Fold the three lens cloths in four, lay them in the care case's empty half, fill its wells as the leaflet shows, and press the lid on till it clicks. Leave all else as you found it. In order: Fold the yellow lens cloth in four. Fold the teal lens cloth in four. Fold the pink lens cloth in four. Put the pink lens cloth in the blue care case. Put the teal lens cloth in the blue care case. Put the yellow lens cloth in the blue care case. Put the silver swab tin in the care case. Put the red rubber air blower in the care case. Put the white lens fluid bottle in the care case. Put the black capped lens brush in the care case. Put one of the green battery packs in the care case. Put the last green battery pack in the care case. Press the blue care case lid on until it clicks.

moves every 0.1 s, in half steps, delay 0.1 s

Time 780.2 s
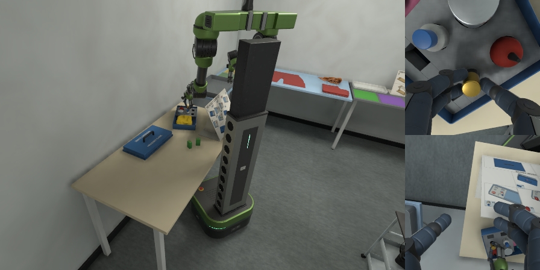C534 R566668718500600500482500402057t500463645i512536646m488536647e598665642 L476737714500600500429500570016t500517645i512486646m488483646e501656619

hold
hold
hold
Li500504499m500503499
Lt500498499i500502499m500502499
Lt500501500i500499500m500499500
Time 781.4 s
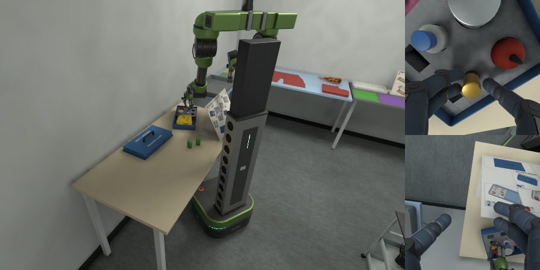C534 R566668718500600500482500402057t500463645i512536646m488536647e598665642 L476738714500600500429500570031t500525646i512477646m488477646e501656619

hold
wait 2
Rt500504500i500496500m500496500 L500486500
Ri500497500m500497500 L499472498
Rt500503500i500497500m500497500 L501454497
Rt500503500i500498500m500498500 L501440497
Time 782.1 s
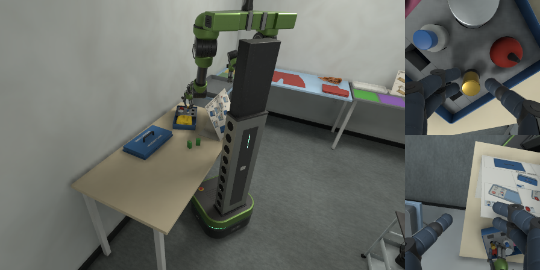C534 R566668718500600500482500402051t500466645i512534646m488534647e598665642 L476735714500600500429500570033t500525646i512476646m488475647e501657618

Rt500506499i500495499m500495499 L499420498
Rt500502500i500499500m500498500 L495408493500498500500
Rt500499500m500501500 L480406474498492501500
L464412452498484501500
Rm500501500 L449424431498478501500
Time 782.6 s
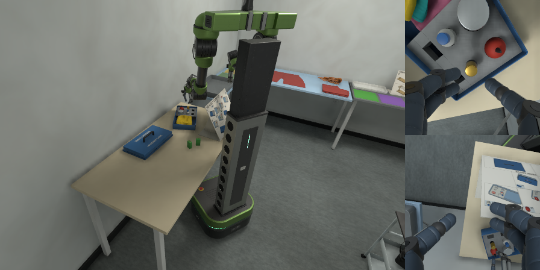C534 R566668718500600500482500402046t500468645i512532646m488531646e598665642 L474717712500600501427499568033t500525646i512476646m488475647e501659613

L439438417500472500500
L434450411500470500500
L432458407500470500500
L431462405498470501500
L433464405498470501500
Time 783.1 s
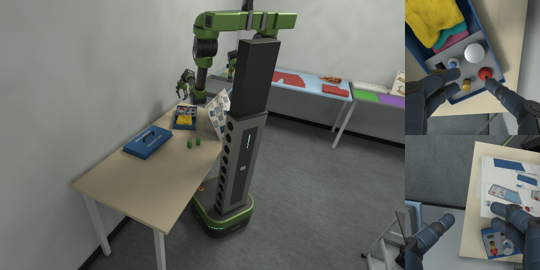C534 R566668718500600500482500402048t500467645i512532646m488532646e598665642 L459704692500600501413499550033t500525646i512476646m488475647e500663601

L433466405498470501500
L434468402498470501500
L436468401498472501500
L438468400498474501500
L440466400500474500500
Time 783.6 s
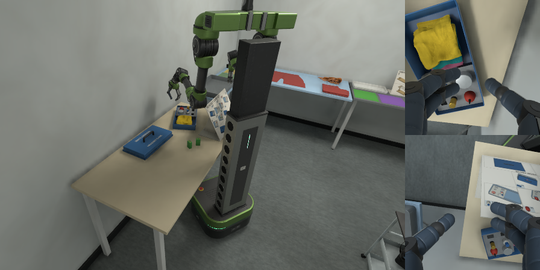C534 R566668718500600500482500402048t500467645i512532646m488532646e598665642 L444697670500600500404500530033t500525646i512476646m488475647e500664591

L440466400500474500500
L441470397500476500500
L441472397498476501500
L441472397498476501500
R499498498 L441472397498476501500
